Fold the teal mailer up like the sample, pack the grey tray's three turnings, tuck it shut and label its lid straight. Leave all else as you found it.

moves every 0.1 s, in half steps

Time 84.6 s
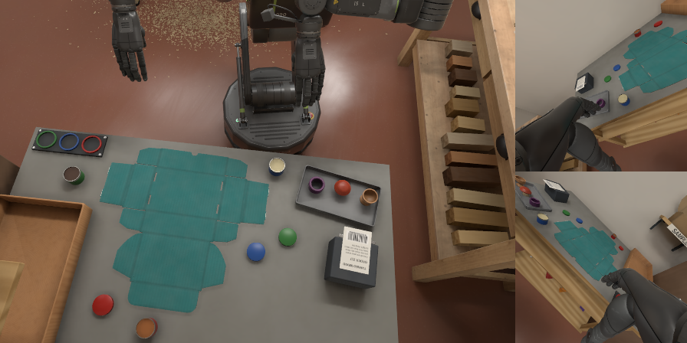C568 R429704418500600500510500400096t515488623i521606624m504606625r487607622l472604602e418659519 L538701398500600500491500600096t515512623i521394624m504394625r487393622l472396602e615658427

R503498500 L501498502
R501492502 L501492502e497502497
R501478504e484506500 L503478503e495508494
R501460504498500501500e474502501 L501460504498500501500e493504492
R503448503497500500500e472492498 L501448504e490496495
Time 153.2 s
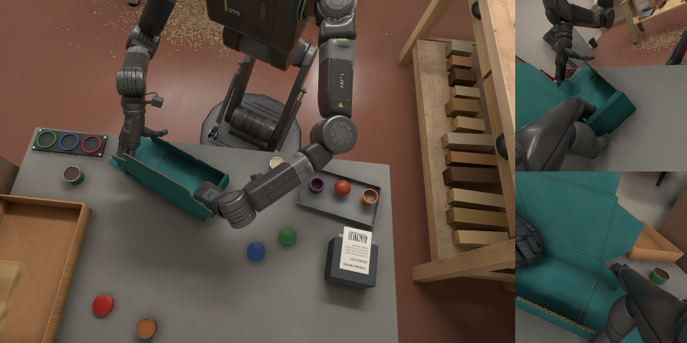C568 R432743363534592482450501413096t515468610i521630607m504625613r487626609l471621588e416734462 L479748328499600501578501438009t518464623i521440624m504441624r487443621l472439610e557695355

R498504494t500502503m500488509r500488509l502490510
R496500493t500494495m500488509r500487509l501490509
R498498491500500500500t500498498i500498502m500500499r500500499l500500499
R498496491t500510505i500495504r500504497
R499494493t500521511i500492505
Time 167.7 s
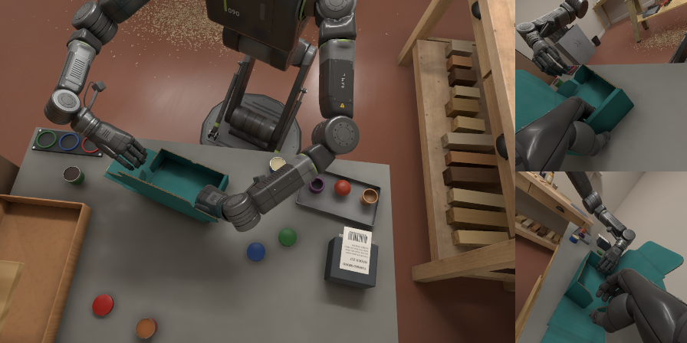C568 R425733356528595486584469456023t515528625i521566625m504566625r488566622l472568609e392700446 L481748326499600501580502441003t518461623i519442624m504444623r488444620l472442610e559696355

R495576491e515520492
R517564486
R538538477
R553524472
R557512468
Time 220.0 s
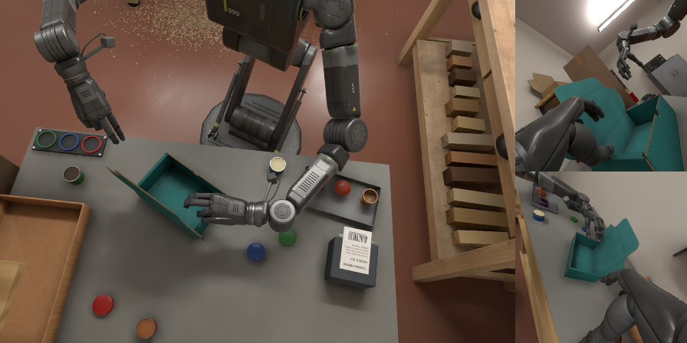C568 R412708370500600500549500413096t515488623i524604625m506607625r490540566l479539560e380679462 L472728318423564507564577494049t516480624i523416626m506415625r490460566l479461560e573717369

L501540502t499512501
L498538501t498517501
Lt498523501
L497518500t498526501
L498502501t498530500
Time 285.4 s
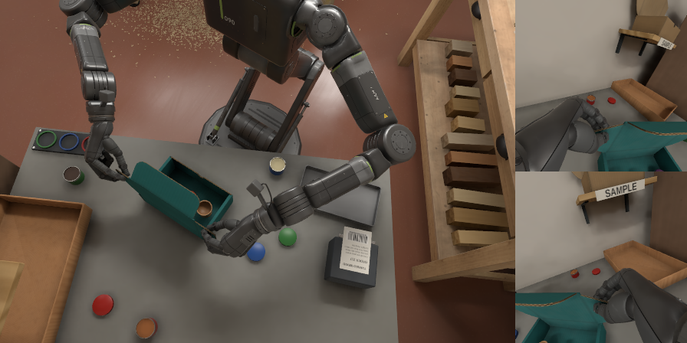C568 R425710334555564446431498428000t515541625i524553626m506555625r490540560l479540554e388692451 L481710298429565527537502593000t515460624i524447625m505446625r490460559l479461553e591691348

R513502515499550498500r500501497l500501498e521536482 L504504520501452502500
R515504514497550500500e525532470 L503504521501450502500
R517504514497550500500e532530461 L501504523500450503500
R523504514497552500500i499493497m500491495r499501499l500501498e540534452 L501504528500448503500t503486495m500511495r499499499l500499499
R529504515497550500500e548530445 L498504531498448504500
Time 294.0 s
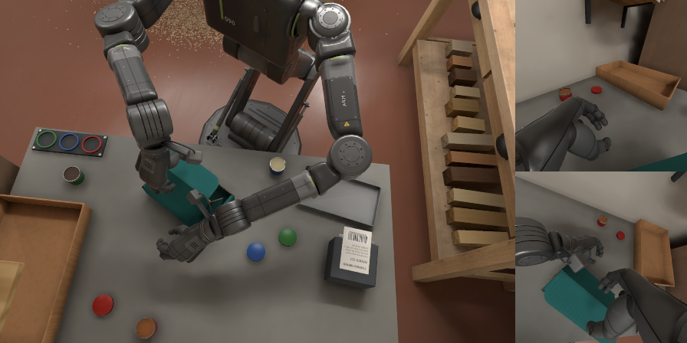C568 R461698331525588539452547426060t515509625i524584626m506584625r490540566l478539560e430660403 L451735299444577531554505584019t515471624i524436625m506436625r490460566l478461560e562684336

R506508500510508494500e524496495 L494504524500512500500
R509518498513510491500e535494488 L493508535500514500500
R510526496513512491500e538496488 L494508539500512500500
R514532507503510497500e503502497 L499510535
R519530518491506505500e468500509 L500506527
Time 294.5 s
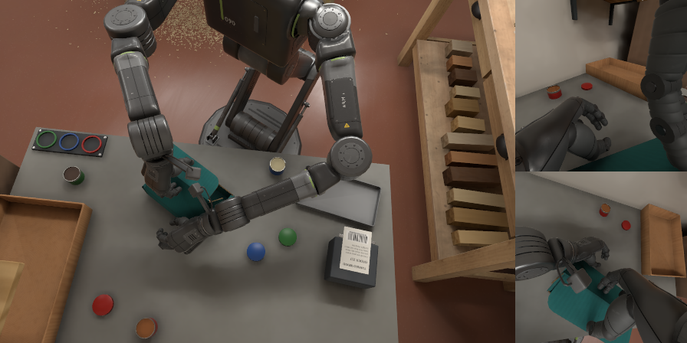C568 R464704331533584543449554434060t515509625i524584626m506584625r490540566l478539560e436659401 L451738306447577536561505579019t515471624i524436625m506436625r490460566l478461560e562686337

R519528531481502514500
R522526537473500521500 L498498510
R524530537470500523500
R527532534469500525500t500502500
R525532531470500523500
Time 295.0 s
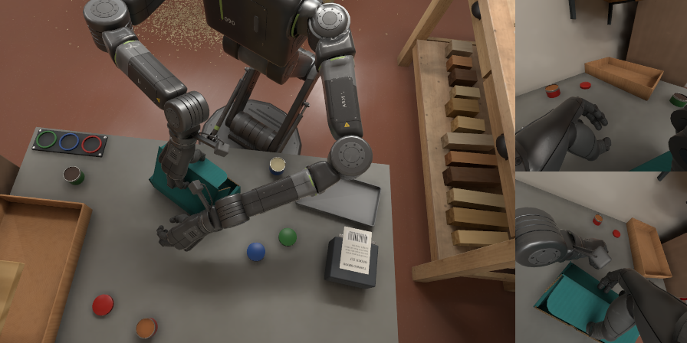C568 R469712338517596521441527424062t515508624i524585626m506585625r490540566l478539560e423659407 L451738308447577536561505579019t515471624i524436625m506436625r490460566l478461560e563686337

R520532525470500523500t500503500
R511530519470500523500e497520500
R506526513469500525500t500504500i500498500m500498500e500536497
R500522503469500525500t501509500i500497500m500497500r500500499l501500498e500544497
R496522498472500522500r500500497e505548496
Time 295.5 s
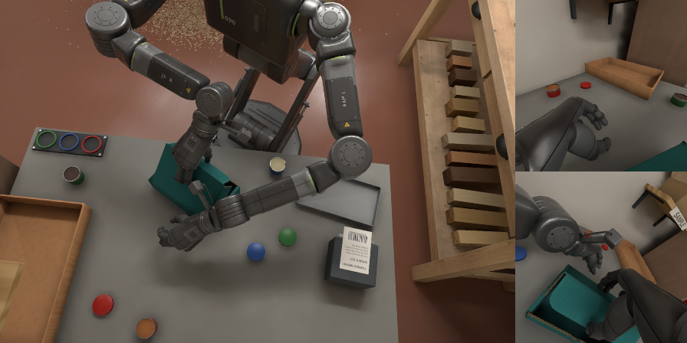C568 R470718340496600496439494421061t515509624i524584626m506584625r490540565l479539559e422664407 L451739307447577536561505579019t515471624i524436625m506436625r490460566l478461560e563686337

R492522491478500517500i500497500m500497500l501500497e502548499
R488522486485500510500t500508500i500496500m500496500r500500497e503548500
R484522482495500504500r500500497l500500498e501536502
R481518482503502497500t500506500i500498500m500498500l500500498
R483518483506502495500t500504500r500501498l500501498
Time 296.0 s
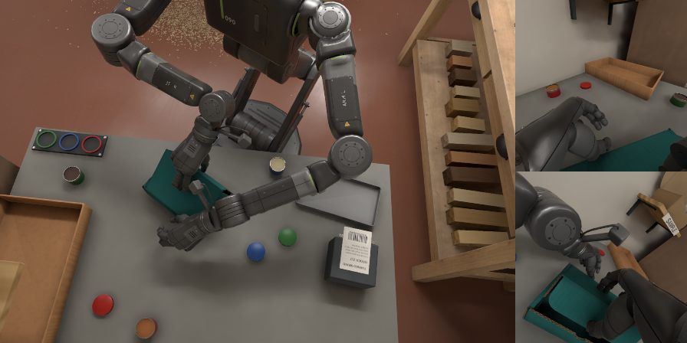C568 R468722336492599488439486422058t515510625i524582625m506583625r490540561l479539555e422673407 L451738308447577536561505579019t515470624i524436625m506436625r490460566l478461560e562686337

R485516489506500495500t500503500i500501500
R490514495m500499500r500501500l500501500
R496512501501500502500t500503500i500501500m500500501r500500502l500500501
R500516506498502504500l500499502
R501520507494502505500t499504500r500500502e503522500
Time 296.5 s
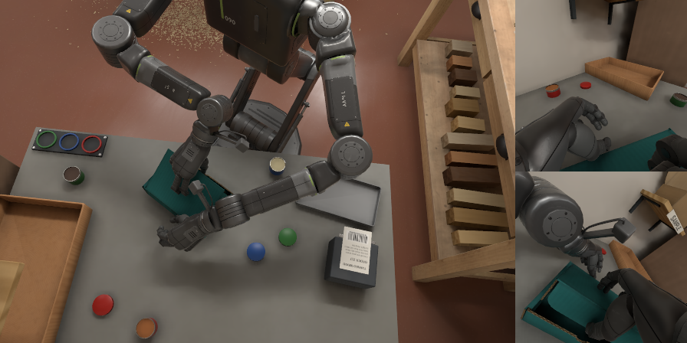C568 R467725335491599489439486422062t515507624i524583625m506584625r490541562l478540556e422674407 L451738308447577536561505579019t515470624i524436625m506436625r490460566l478461560e562686337

R502522509492500507500t500505500m500498500e501526502
R504524510492500507500t500510500i500497500m500496500
R505522512494502505500t500511500r500501498l501501499
R506522513495502504500m500495500l501501498
R505516512503500497500i499497500
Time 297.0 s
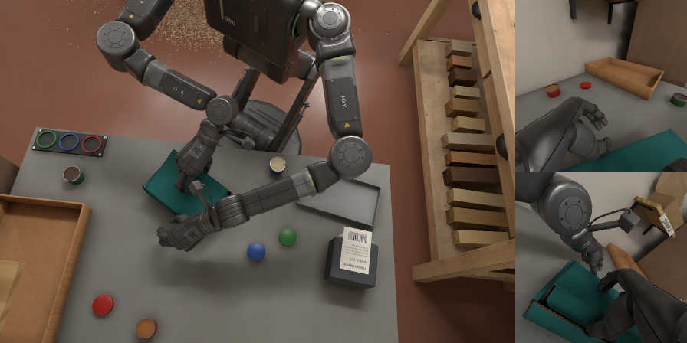C568 R468729337486597482440477423061t515509625i524583625m507586625r490541561l479540555e423678407 L451738307447577536561505579019t515470624i524436625m506436625r490460566l478461560e563686337

R504512510515500490500r500500499l500500499 L500496503
R502506509524500482500l500500499 L500490497
R502504506528500478500t501510499i500495500r500500499 L501484492
R502508506528500478500t501511499i500495500m499491499r499501498 L503472479
R502512506525500480500t501510499i500495500l500501499 L506460471
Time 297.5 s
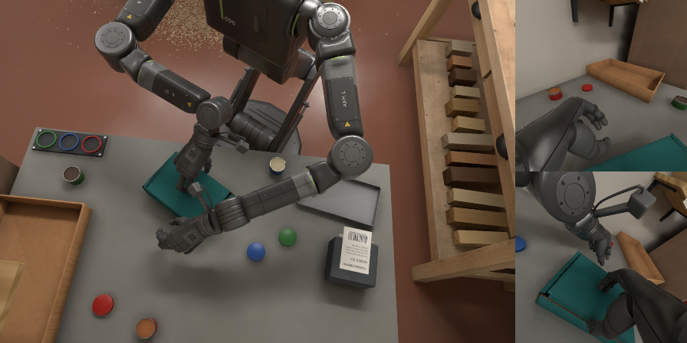C568 R470730339499600497439497421057t515512624i524582625m506587625r490542560l479540554e422680408 L451736305447577536561505579019t515470624i524436625m506436625r490460566l478461560e563685336

R502516506522500483500t500507499r500501498l500501498 L521446463
R501514504518500487500t499493501i500502500m500502501r500499503l500499502 L536436466t500503500i500497500m500497500
R501510504513500491500t499490501i500504500m500505501l500499503 L557428471497498500500t500506500i500494500m500494500
R502508506509500495500i500505500l500499503 L569430482494498500500e558464505
R500494506r500500502l500500502 L587448493489492496500
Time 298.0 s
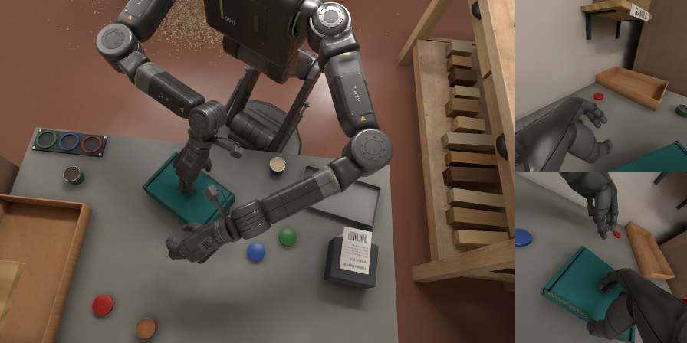C568 R471731340508599509439512422058t515510625i523584625m506583625r490541562l478540556e422681408 L464719297447578533560507580030t515476624i524430625m506430625r490460566l478461560e571680337

R498478504m501503500r500500502e499484498 L596470507482486495500
R490454504r500500502l501500502e492472499 L604486518476482491500t500501500
R478436506500500500500i500499500m501500500r500500502e483464504 L606490524474482491500
R450442512494500502500m500499500r500500502l500500502 L610492529474480491500
R424458519491500505500t500502500i500497500m500497500r500499502l500499502 L609494527474480491500
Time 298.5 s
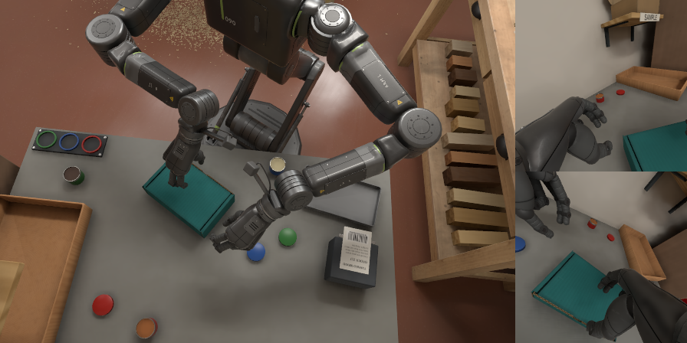C568 R464721341507599508439511421060t515510625i523585625m507585625r490541565l478540559e418675409 L491717300449586508547521586031t515477624i524430625m506430625r490460566l478461560e596672347

R405478525491500508500t500507500i500492500m499492500 L606496527474480491500
R399488530491500508500t500511500i500488500m500488500 L606498524474480491500
R404500536491500508500t500511500i500488500m500488500e432496559 L607498526474480491500
R416504541492500507500t500510500i500488500m500488500 L609498524474480491500
R444504533495500504500t500509500i500495500m500495500 L607502526474482491500
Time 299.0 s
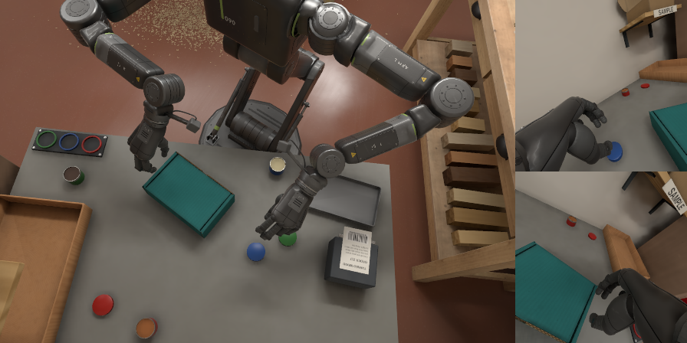C568 R441720349501600501439501421031t515523625i524569625m506568626r490540566l478539560e401674423 L518717305456588479534537586032t515477624i524430625m506430625r490460566l478461560e617669365

R467502520497500503500t500504500i500495500m500495500 L609506524475482490500
R488500508t500501500i500499500m500499500 L608512523476482491500
Rt500505498i500496499m500496499r500500499l501500499 L606514521478482493500
R498500501t500501500i500499500m500499500r500500501l501500500 L606516521478484493500e538490586
Rt500501500r500500501 L606514521478484493500
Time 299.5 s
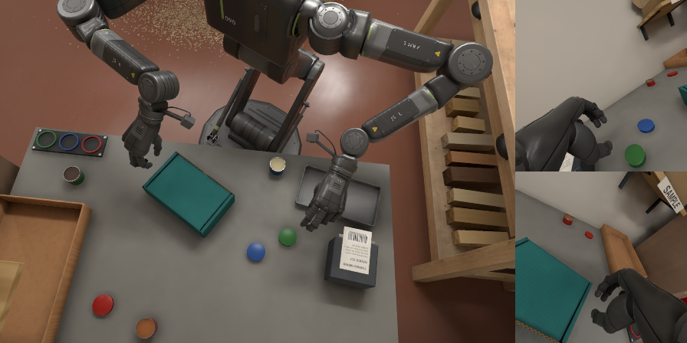C568 R439720350500600500439500421022t515528624i524565625m506565625r490540566l479539559e398675427 L546720309467584456524552582032t515477624i524430625m506430625r490460566l478461560e629662386

Rr500500501 L605516520478484493500
L606518521479484492500
L605516520479484492500
L603516521478484493500
L596516519478484493500
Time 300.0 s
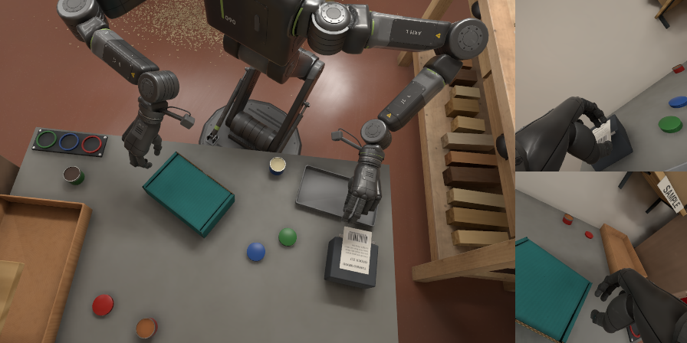C568 R439720350500600500439500421023t515528625i524565625m506565625r490540566l479539560e398675427 L573724314479575437516566573032t515477624i524430625m506430625r490460566l478461560e634666409

L584514517482486492500
L557510511488492495500
L531506505495496497500
L510502502
hold
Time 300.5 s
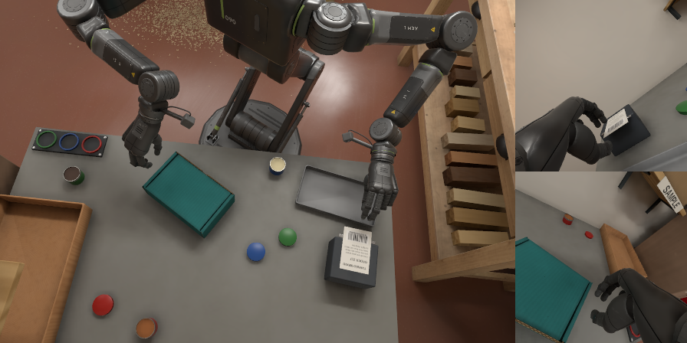C568 R439720350500600500439500421023t515528625i524565625m506565625r490540566l479539560e398675427 L584726316485571431515571569032t515477624i524430625m506430625r490460566l478461560e634673422

hold
L497496500
hold
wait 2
R496500498 L496498498
R495500497 L495498497
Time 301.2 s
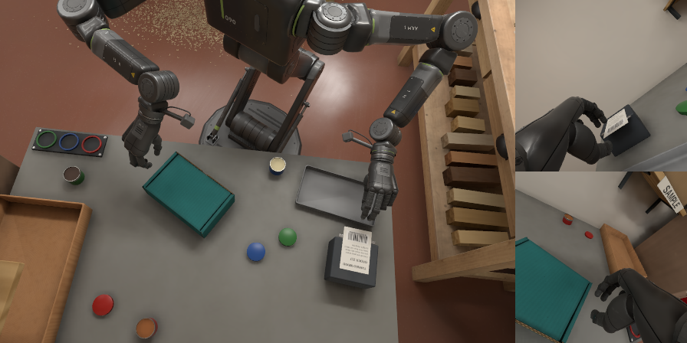C568 R439720350500600500439500421023t515528625i524565625m506565625r490540566l479539560e398674427 L584726316485571431515570569032t515477624i524430625m506430625r490460566l478461560e634672422

hold
hold
hold
L498504491
L494512478
L491522463
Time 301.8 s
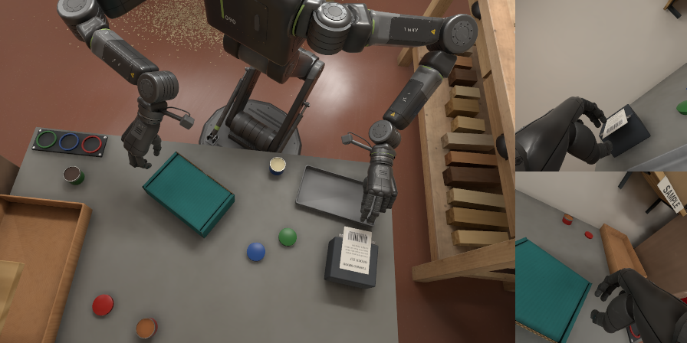C568 R438720350500600500439500421023t515528625i524565625m506565625r490540566l479539560e398675427 L583727313485571431515570569032t515477624i524430625m506430625r490460566l478461560e634673419

L488524452
L488520450
L489510457
L492504470
R497498503 L493500482
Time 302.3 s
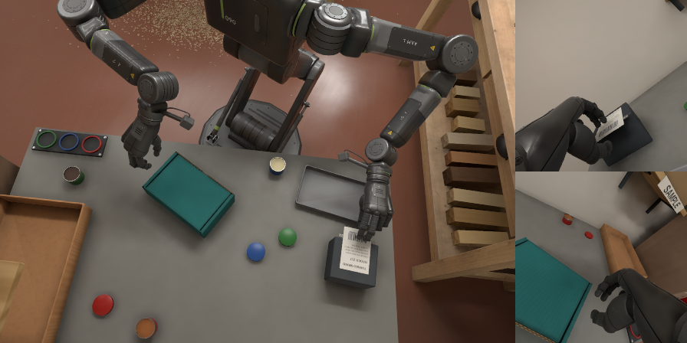C568 R438720350500600500439500421023t515528625i524565625m506565625r490540566l479539560e398675427 L581732302485571431515570569032t515477624i524430625m506430625r490460566l478461560e633676406

hold
hold
hold
Lt500495500i500504500m500505500
hold
Lt500495500i500504500m500505500
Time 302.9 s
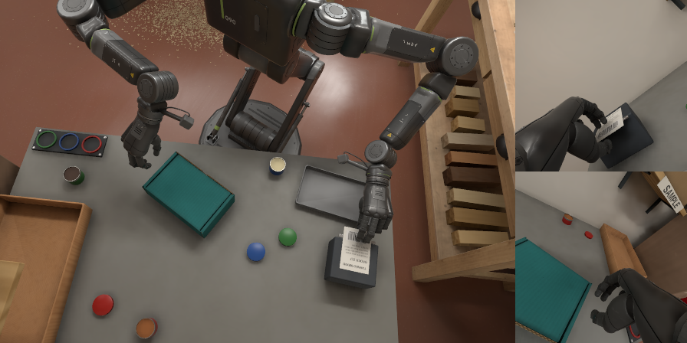C568 R438720350500600500439500421023t515528625i524565625m506565625r490540566l479539560e398675427 L581732302486571431515570569025t515473624i524433625m506433626r490460566l478461560e633676405

Lt500496500i500505500m500506500
Lt500496500m500505500
Lt500496500i500505500m500506500
Lt500496500i500505500m500506500
Lt500496500i500505500m500506500
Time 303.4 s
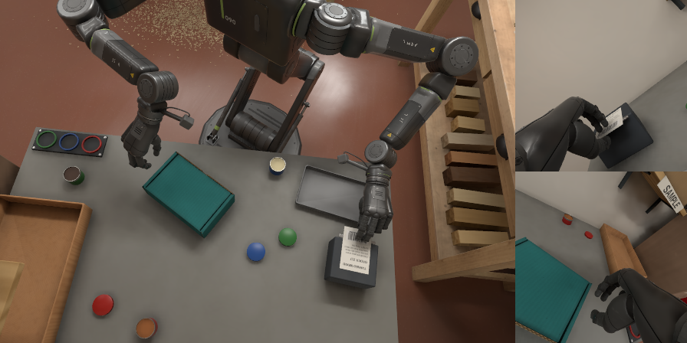C568 R438720350500600500439500421023t515528625i524565625m506565625r490540566l479539560e398675427 L581732302486571431515570569012t515467624i524439625m506442626r490460566l478461560e633676405

Lt500496500i500505500m500506500
Lt500495500i500505500m500501499
Lt500496500i500505500
Lt500499500i500505500
Lt500495498i499502499m500504499
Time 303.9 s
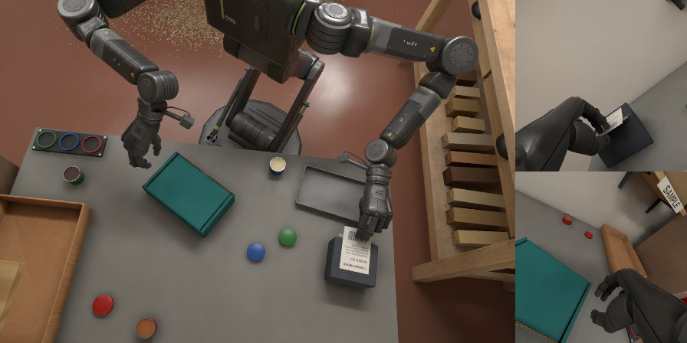C568 R438720350500600500439500421023t515528625i524565625m506565625r490540566l479539560e398675427 L581732302486571431515571569006t515466625i524445626m506443625r490460566l478461560e633676405

Lt501490497i498503498m500506498r500500498l501500498
Lr500500497
L499500498500500500500t500492498l501500497
Li500504499r500500497
Lt500494498m499507497r500500497l500500498
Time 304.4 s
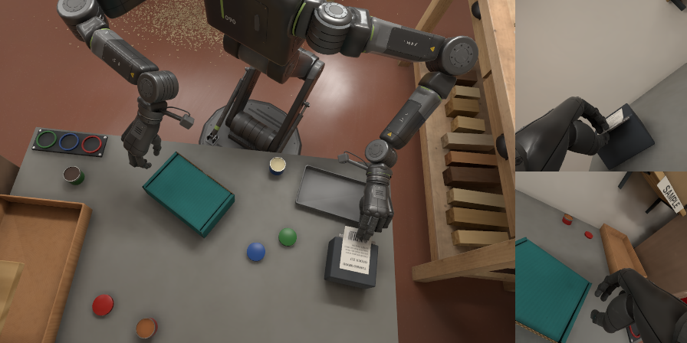C568 R438720350500600500439500421023t515528625i524565625m506565625r490540566l479539560e398675427 L581731302485570430514571569001t515461624i523445625m507444625r490460563l479461557e633676405

Lt500493497i499505498r500500497l500500498
Lt501492497m499507497r500500497l500500498
Li499505498r500500497l501499498
Ll501499498
L498498501r500499498l500499498
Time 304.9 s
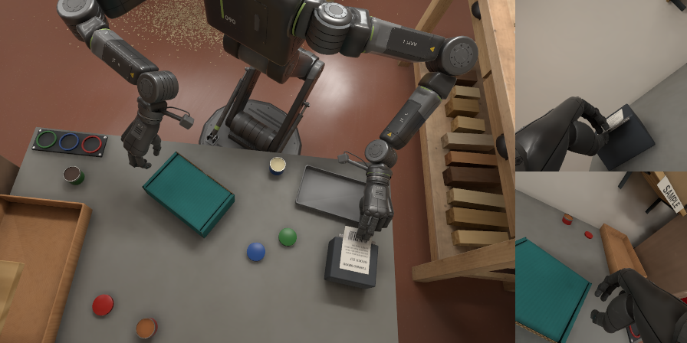C568 R438720350500600500439500421023t515528625i524565625m506565625r490540566l479539560e398675427 L581731301485570430515571569000t515460623i523446625m506445625r491460559l479460554e633677405

R497500497500498500500 L498492501
L498480504
R497498500 L499466508r499499499l500499499
L500452516i499505498
L501442520r499499499l500499499
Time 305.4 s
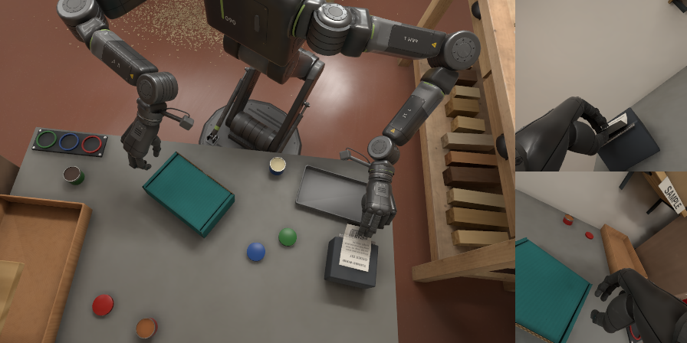C568 R438720349500600500440500420023t515528625i524565625m506565625r490540566l479539560e398674427 L581726303485571431515571569000t516458623i523448624m506449624r490459557l478459552e634674408

L503438524r500499499
L502434527t500498500i499502500m500501500r500498499
L495432534500506500500
L482434540498514501500i499502499
L452454534497528503500t500496499i499503499
